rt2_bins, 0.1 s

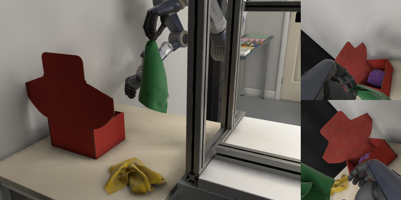R 431 -104 163, 57 81 -14, 82 -58 0, 41, tips 15 18 124, 21 75 126, 4 75 126, -13 76 122, -28 78 109. L 510 11 395, 16 -17 -97, -68 70 -23, 0, tips 15 -41 123, 21 -56 125, 4 -56 125, -13 -52 122, -27 -54 110. Base. Camera 1452 559 549, -81 -49 -34, -51 86 -3

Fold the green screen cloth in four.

0 128 128 129 128 127 125 146 128 128 128 128 128 128 128 128 128 128 128 128 128 128 128 128 129 128 127 128 133 255 128 128 128 128 128 128 128 128 128 128 128 128 128 128 128 128 128 128
